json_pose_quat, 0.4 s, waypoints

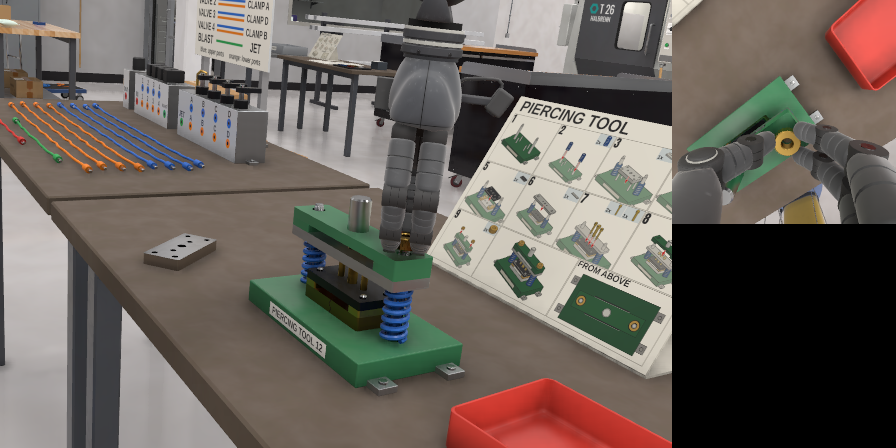R 816 -345 152, 0 1 -100, -53 -85 0, 18, tips 0 -20 176, 15 20 177, -15 21 178. Base. Camera 427 -1002 360, 41 87 -27, 91 -40 10
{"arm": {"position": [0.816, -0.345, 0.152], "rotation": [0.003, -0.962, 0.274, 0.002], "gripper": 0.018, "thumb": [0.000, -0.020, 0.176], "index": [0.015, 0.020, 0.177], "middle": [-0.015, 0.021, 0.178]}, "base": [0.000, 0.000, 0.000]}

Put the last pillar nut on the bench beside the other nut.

{"arm": {"position": [0.815, -0.344, 0.155], "rotation": [0.001, -0.998, 0.058, -0.001], "gripper": 0.003, "thumb": [0.000, -0.012, 0.174], "index": [0.015, 0.013, 0.175], "middle": [-0.015, 0.014, 0.176]}, "base": [0.000, 0.000, 0.001]}
